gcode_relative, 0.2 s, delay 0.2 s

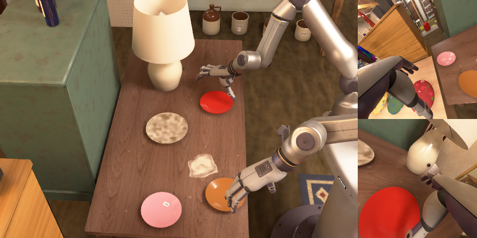R 486 -447 39, 5 -1 -100, 66 -75 5, 106, tips 17 -41 116, 32 144 114, 6 145 115, -21 145 111. L 538 245 285, 0 0 -100, -99 -11 0, 106, tips 17 12 136, 28 -115 137, 5 -116 138, -18 -116 134. Camera 802 874 1286, -8 -68 -72, -99 14 -3

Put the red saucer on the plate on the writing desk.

T1 G91 G1 X2.9 Y12.3 Z0.2 A-0.4 B-0.3 C0.3 S105.6
T2 G91 G1 X0.0 Y-0.1 Z0.0
